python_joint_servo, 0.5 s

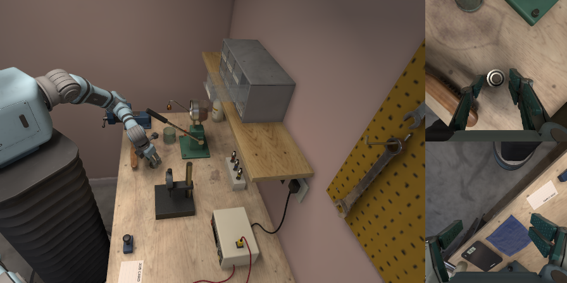R joints 70 0 45 0 -115 0, 553 -212 226, 0 0 -100, 0 100 0, 120. L joints -21 49 124 27 -100 -67, 221 429 40, -1 33 -94, 100 0 -1, 52. Torso joints 488. Camera 859 -161 928, -36 66 -66, 83 56 10
right.servo_j([1.217, -0.001, 0.791, -0.001, -2.007, 0.000])
right.gripper.move(0.120)
left.servo_j([-0.370, 0.861, 2.157, 0.477, -1.749, -1.167])
left.gripper.move(0.052)
torso.move(0.488)

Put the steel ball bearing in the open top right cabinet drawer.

left.servo_j([-0.382, 0.824, 2.104, 0.423, -1.699, -1.205])
